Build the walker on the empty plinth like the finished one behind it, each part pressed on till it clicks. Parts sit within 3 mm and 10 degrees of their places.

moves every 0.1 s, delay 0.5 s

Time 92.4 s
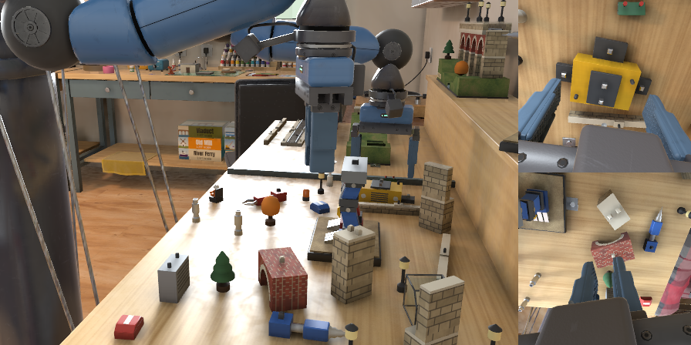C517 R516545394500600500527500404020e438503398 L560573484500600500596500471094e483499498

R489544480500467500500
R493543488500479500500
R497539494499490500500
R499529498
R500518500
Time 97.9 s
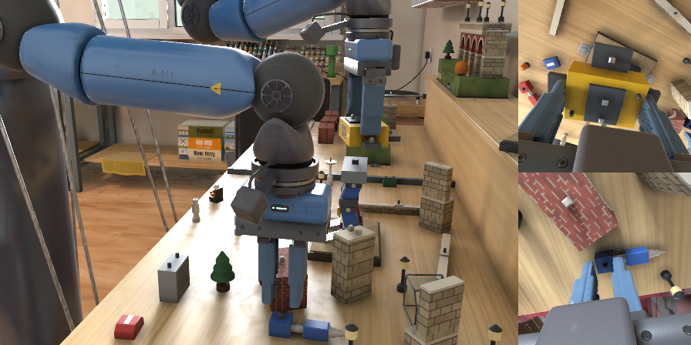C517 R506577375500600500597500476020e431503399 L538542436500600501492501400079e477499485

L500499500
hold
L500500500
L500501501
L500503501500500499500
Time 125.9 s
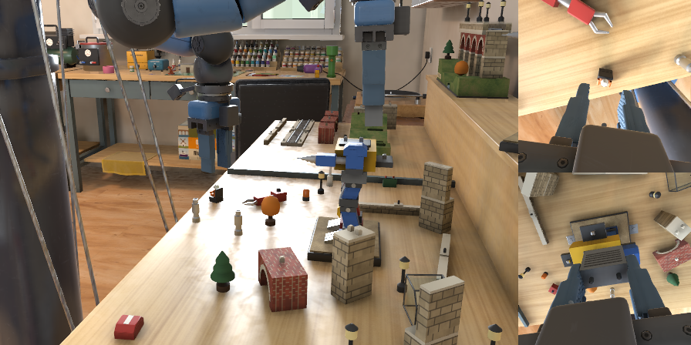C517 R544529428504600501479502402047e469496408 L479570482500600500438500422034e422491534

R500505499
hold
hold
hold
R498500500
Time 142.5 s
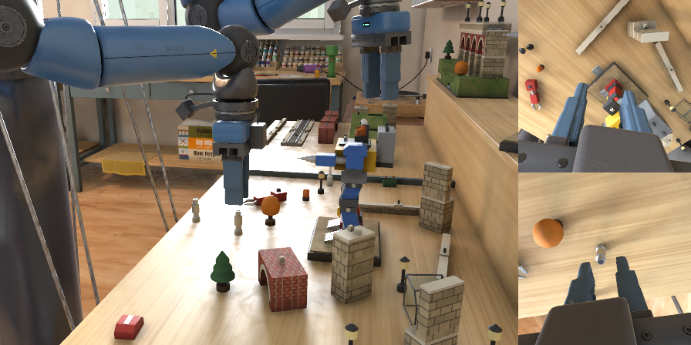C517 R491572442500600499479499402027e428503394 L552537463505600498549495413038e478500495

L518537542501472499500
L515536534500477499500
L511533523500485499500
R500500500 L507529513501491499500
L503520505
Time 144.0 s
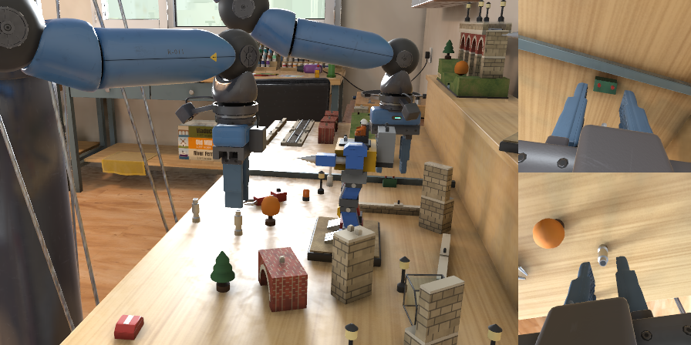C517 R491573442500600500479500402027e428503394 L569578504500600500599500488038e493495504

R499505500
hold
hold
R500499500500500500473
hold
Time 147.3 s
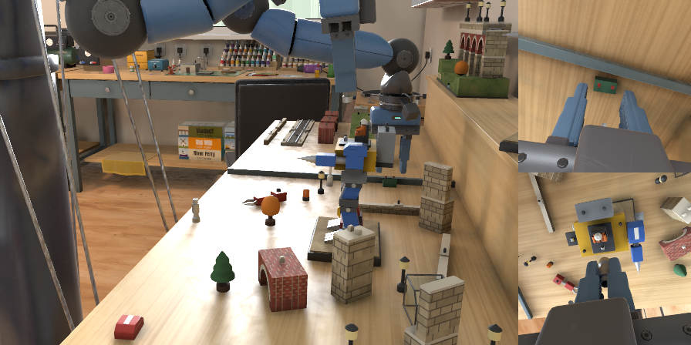C517 R536525430511599504479506402012e459499406 L569578504500600500599500488038e493495503

R499505500499500504500
R499501500
hold
hold
R500500499
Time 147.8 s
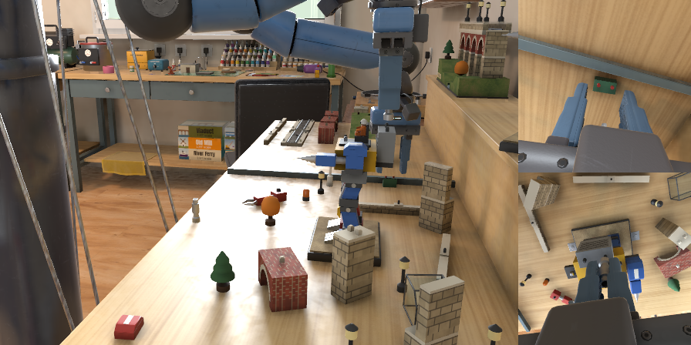C517 R546532426501600500479501402012e470495407 L569578504500600500599500488038e493495503

R500502499
R500504500
R500506500
R500506500
R500505500
hold
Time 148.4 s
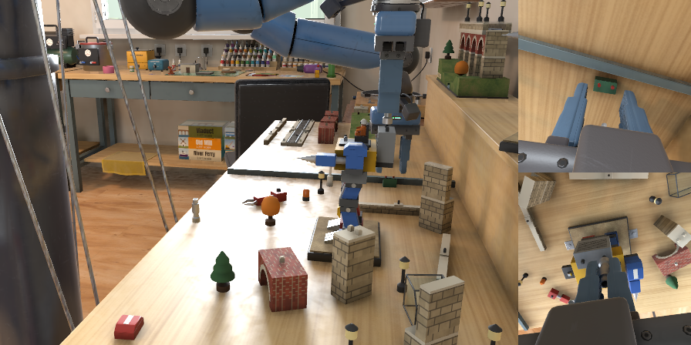C517 R545533426500600500479500402012e471495408 L569578504500600500599500488038e493495503

R499502500
hold
hold
R500504500
R500507500
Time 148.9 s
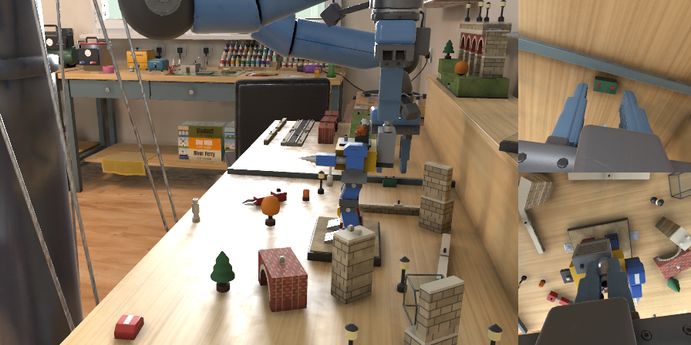C517 R546535426500600500479500402012e470495407 L569578504500600500599500488038e493495503

R499510500
R499512500
R499512500500500500500
hold
hold
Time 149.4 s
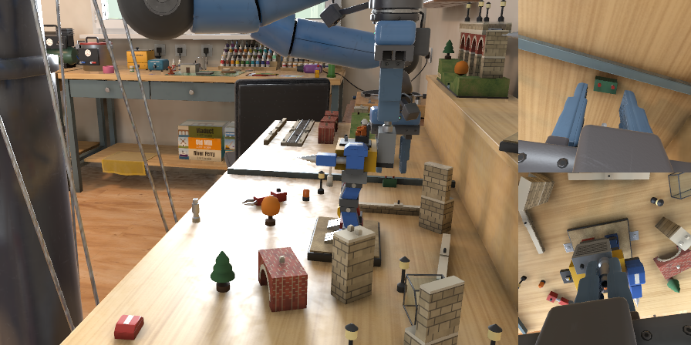C517 R546535426500600500479500402012e470495407 L569578504500600500599500488038e493495503

R499507500
R499502500
R499499500
R500497500
hold
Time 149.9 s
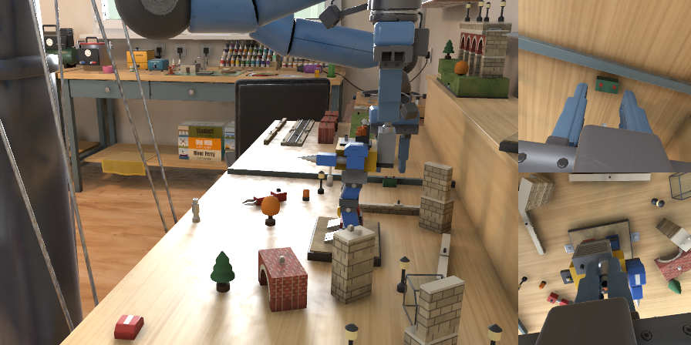C517 R546536426501600500479500402012e470495407 L569578504500600500599500488038e493495503

hold
R500497500500501500510
R500498500500501500509
hold
hold
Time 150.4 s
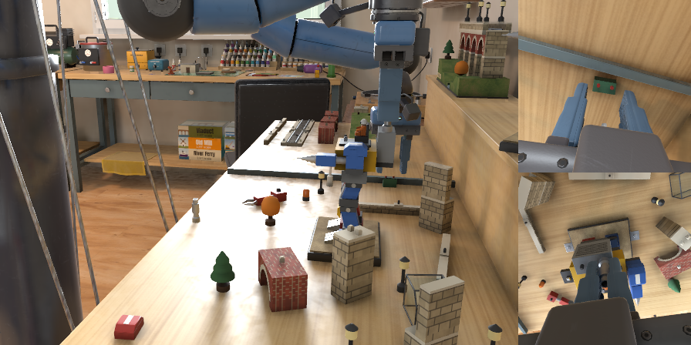C517 R546535426500600500479500402012e470495407 L569578504500600500599500488038e493496504

hold
hold
hold
hold
R500491500501500497500 L500506500
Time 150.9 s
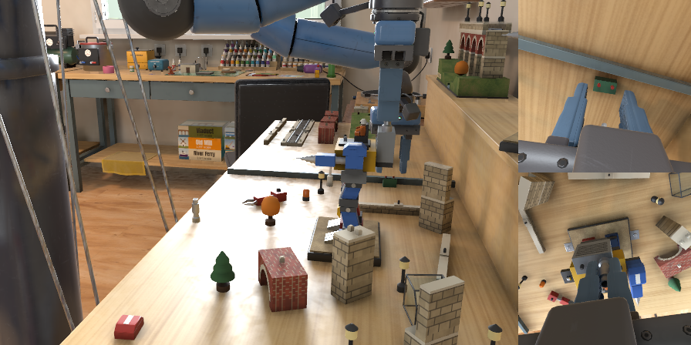C517 R546535426500600500478500402021e470495407 L569578504500600500599500488038e493495503

R501482500502499494500 L500512500500499500500
R501476498501497494500 L500512500
R501475494500494496500 L500509499
R502486485499484498500 L499509500
R503501476498474499537 L499509500500500500462
R503516467497464501500
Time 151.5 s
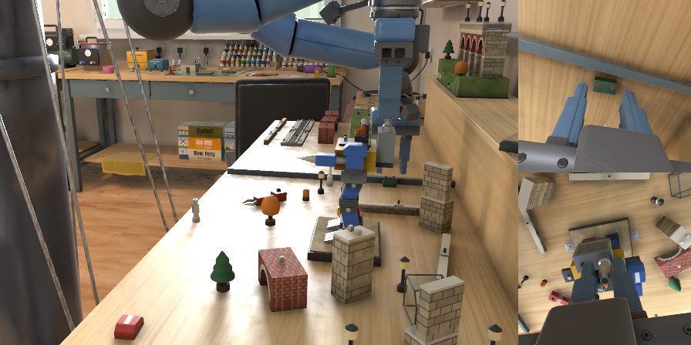C517 R546532426503600501478502402021e469496407 L569580504500600500599500488038e494495503

R503527460496458503500
R502536458496455504500
R502541458497454504500 L500500500
R502543459498454503500
R503544459498455502500
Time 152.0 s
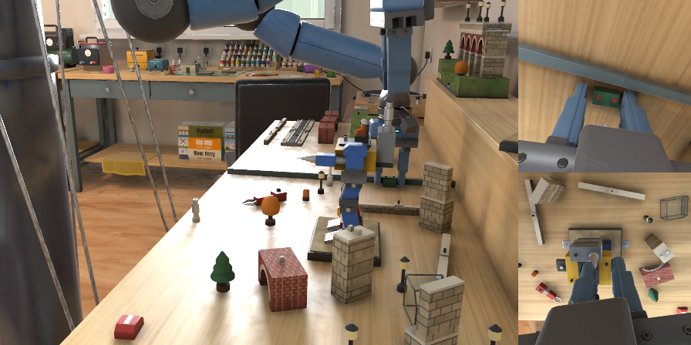C517 R547526418509600502509501400021e468496403 L569585504500600500599500489038e496494503

R504544461499456501500
R504542464500460500500
R503540473499470500500
R501536483499480499500
R501526492500490499500
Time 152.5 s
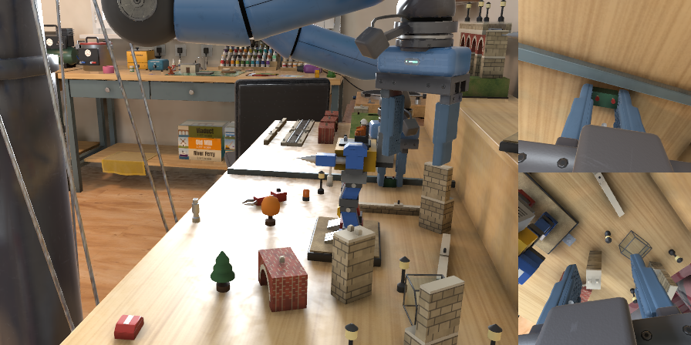C517 R548550393500600501586500449058e469496396 L569585503500600500599500489027e496494503

R500516498
R500506500
R500501501
hold
R500500500
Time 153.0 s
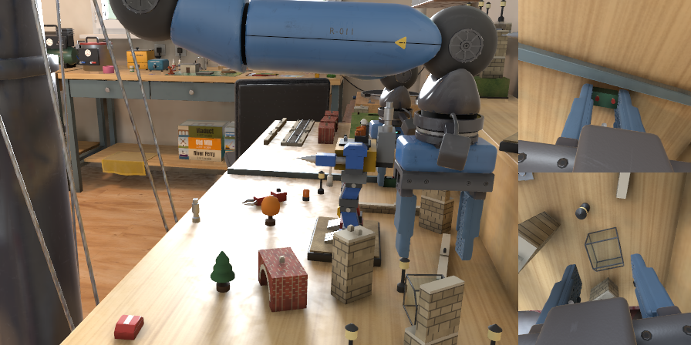C517 R550570380499600501600501496058e473494392 L569585503500600500599500489027e496494503

L500499500
L500495500
L500490500
L500481500
L499471500
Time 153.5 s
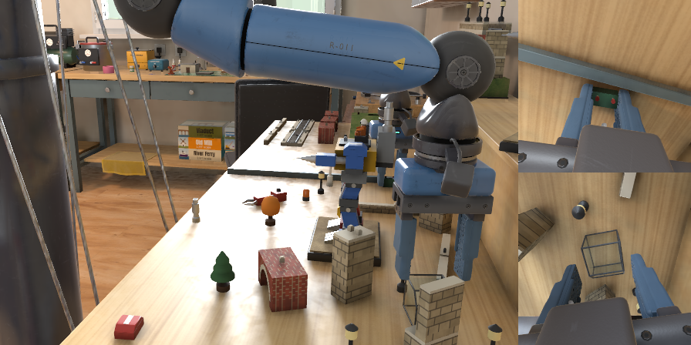C517 R550572380500600501600500496058e473494392 L569585503500600500599500489027e496494503

L499462499
L499458498500501500500
L496456493500505500500
L492455485500510501500
L487455475500517500500
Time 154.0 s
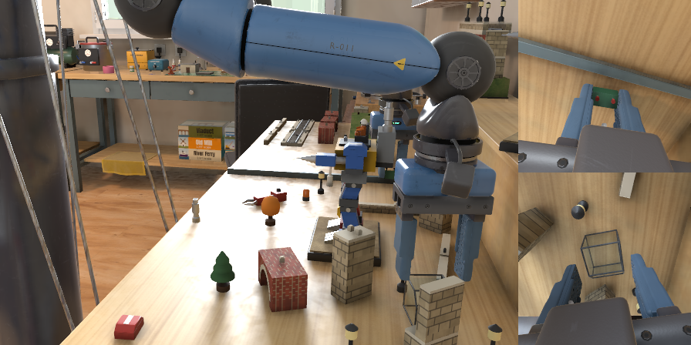C517 R550572380500600501600500496058e473494392 L569577503500600500599500489027e492496503

L483456467500522499500
L480456461500526498500
L478457458500529497500
L478464456500529497500
L478473456500529498500
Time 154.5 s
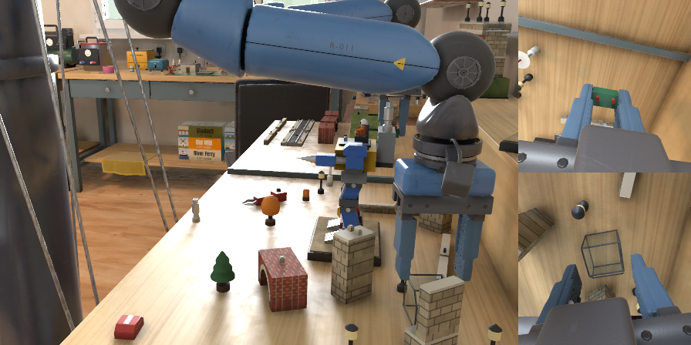C517 R550572380500600500600500496058e473494392 L566552497501600500597499474027e485498502

L478483456500530498500
L478492457499530498500
L478497456500529499500
L478499456501529499500
L477499457501529499500
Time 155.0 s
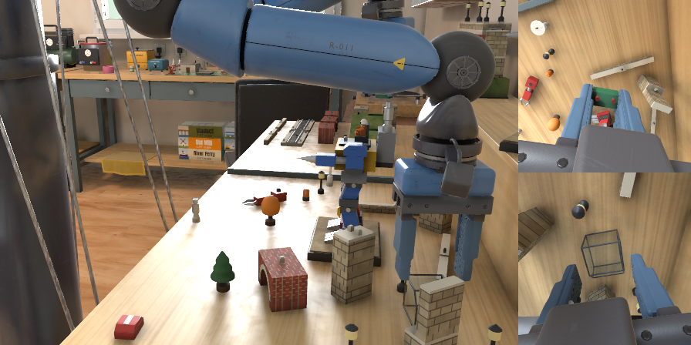C517 R550572380500600501600500496058e473494392 L554531474507600499570495429027e478500497

L477500457500529500500
L479500460500527500500
L481502464501524500500
L485507472501519501500
L489513482502513502500
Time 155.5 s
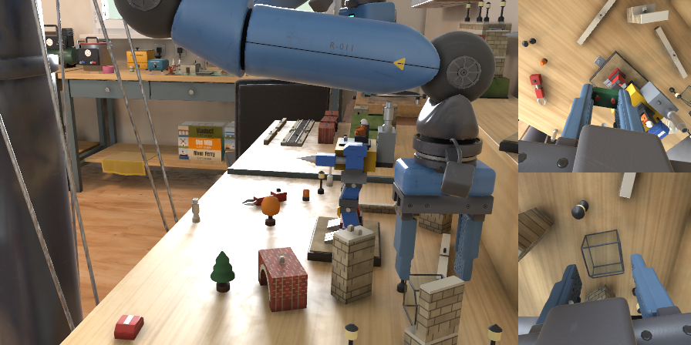C517 R550572380500600500600500496058e473494392 L541529451508600496521495402027e474501492

L494519491502507503500
L497522497502502503500
L499518500502500503500
L499511501502500502500
L500504501501500501500
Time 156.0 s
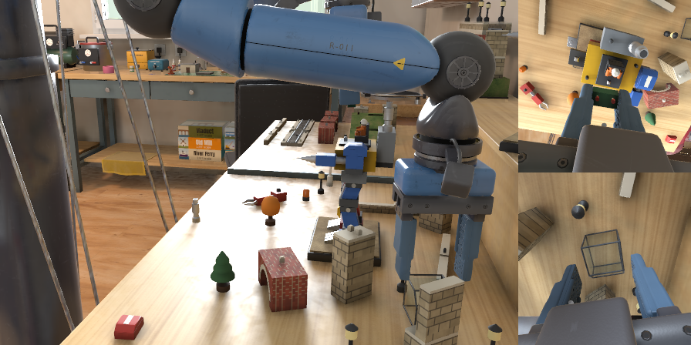C517 R550572380500600501600500496058e473494392 L532532433505600496481497402027e474500487

hold
hold
L500501500
L500502501
L500504501
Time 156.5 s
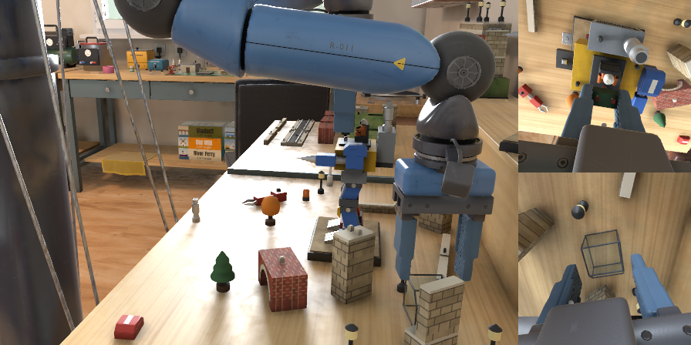C517 R550572380500600501600500496058e473494392 L531541433501600500479500402027e474500486

L500506500
L499506500
L499505500
hold
L500502500
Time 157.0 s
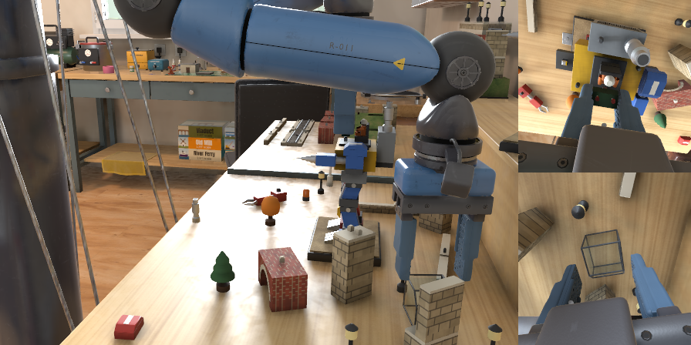C517 R550572380500600501600500496058e473494392 L531542433501600500479500402027e474500486

hold
hold
L500505500
L500508500
L500511500
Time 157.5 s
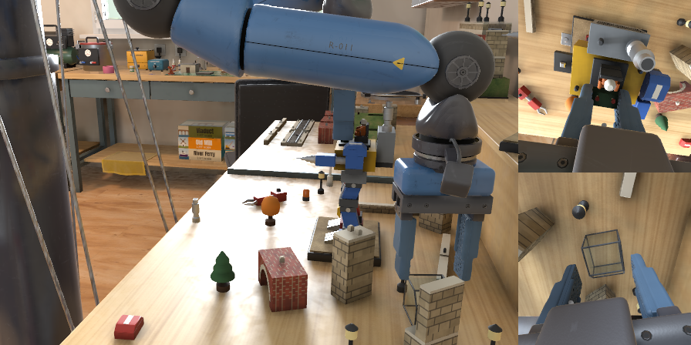C517 R550572380500600500600500496058e473494392 L531543433501600500479500402027e474500487

L500513500
L500514501
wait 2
L500508500
L500503500
L500500500
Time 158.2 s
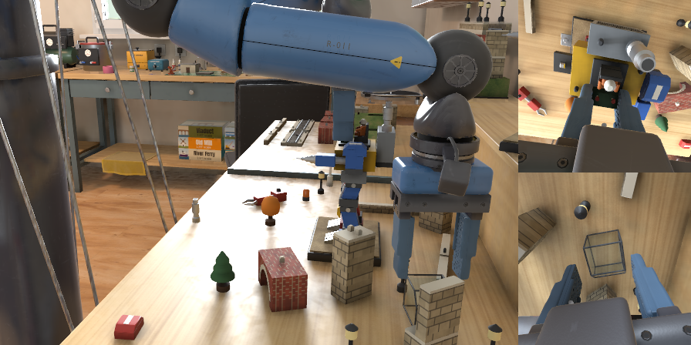C517 R549572380500600500600500496058e473494392 L531543433502600499479500402027e474500486

L500498500
hold
hold
L500498500500500500510
L500498500500500500508
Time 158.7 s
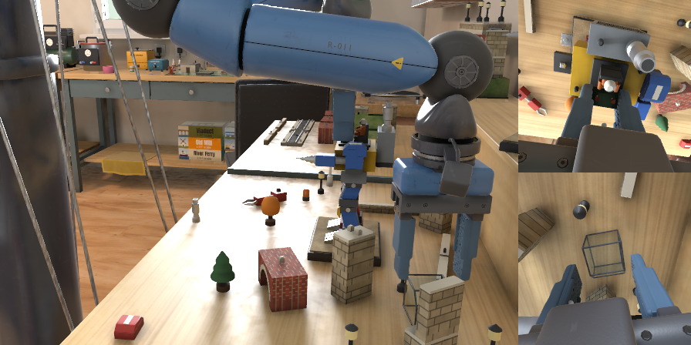C517 R550572380500600501600500496058e473494392 L531543433501600500479500402027e474500486

hold
hold
hold
hold
hold
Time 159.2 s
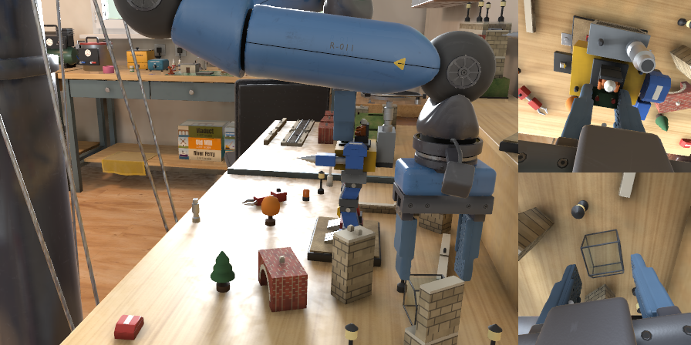C517 R550572380500600501600500496058e473494392 L531543433500600500479500402030e474500486

hold
R500505500 L500492500498500498500
R499511500499500500500 L501482500497500496500
R499515500 L500468502496500495500
R500516500 L499457507496499494485
R500513500 L499457519494497490500
R500509500500500500460 L498464531493495486500
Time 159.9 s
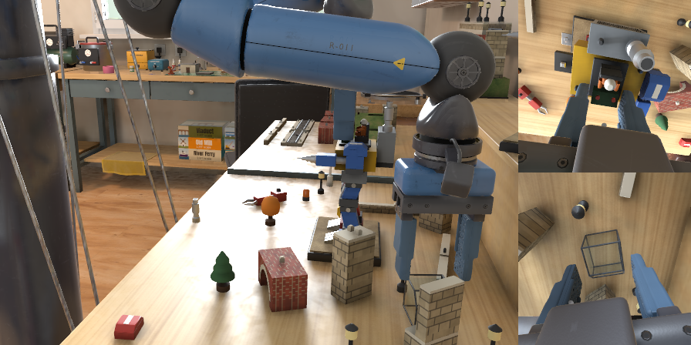C517 R550572380500600501600500496058e473494392 L531543433501600500479500402035e473500487

R500504500500500500460 L497477542492494482500
R499501501500500499460 L497489548491493479500
R499500501500500499460 L496495550492494478500
R499499501500500500490 L496496550493495477500
R500499500500500500490 L496497546494496478500
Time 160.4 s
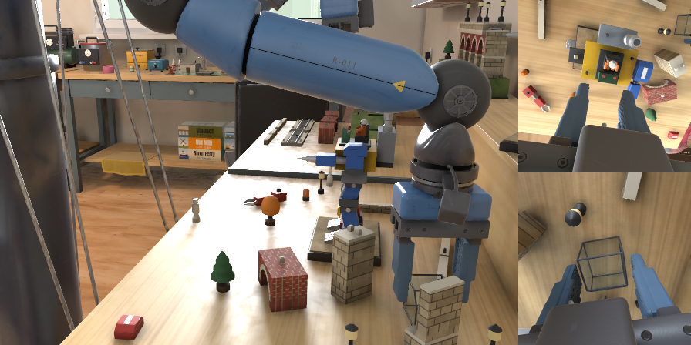C517 R550580380500600500600500496058e476492391 L531523438516598490481493402028e467502493

R500500499500500500490 L497497541495496480500
L498497530497497485500
L498498519499499490500
L499500509
hold
